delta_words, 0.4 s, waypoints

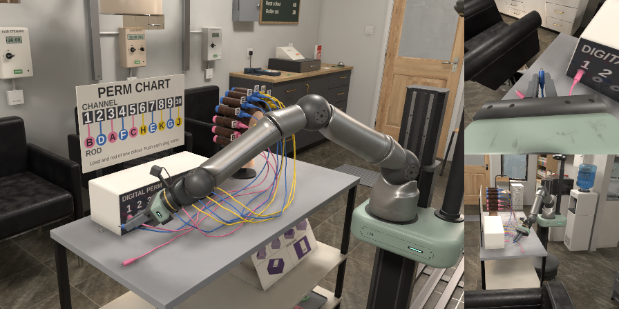R -251 547 1008, -82 57 1, 2 1 100, 12. Base. Camera 1429, 1 32 95, 100 -4 0

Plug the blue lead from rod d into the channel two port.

R right 70 down 1 away 59 cw 28 close 12
